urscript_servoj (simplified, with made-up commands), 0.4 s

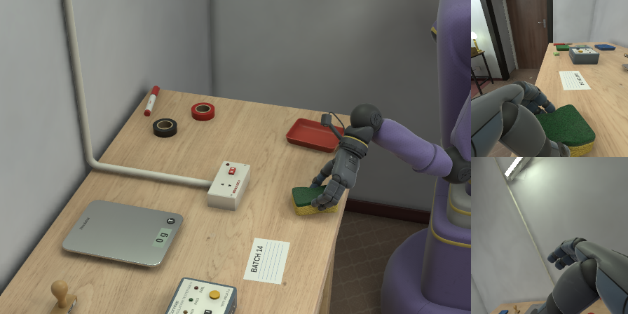R joints 87 15 -47 131 32 -71 117, 419 69 439, 8 97 -24, 95 0 32, 83, tips 17 -11 104, 26 92 107, 7 92 107. L joints 16 7 28 121 149 89 -94, 442 548 33, 57 23 -79, 36 -93 -1, 46, tips 17 -10 106, 26 -72 107, 7 -72 107. Torso joints 255. Camera 245 1902 1094, 22 -79 -58, -96 -27 -1
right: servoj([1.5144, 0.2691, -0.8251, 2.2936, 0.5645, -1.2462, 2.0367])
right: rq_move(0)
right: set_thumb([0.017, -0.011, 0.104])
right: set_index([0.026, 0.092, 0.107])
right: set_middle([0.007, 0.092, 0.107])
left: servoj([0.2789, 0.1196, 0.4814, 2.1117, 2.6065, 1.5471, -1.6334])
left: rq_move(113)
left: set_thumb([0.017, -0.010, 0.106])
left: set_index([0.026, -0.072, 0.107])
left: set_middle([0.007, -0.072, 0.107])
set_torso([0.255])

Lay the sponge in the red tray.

left: servoj([0.3175, 0.0808, 0.3970, 2.1948, 2.5200, 1.6545, -1.6563])
left: rq_move(161)
left: set_thumb([0.017, -0.014, 0.106])
left: set_index([0.026, -0.069, 0.106])
left: set_middle([0.007, -0.070, 0.107])
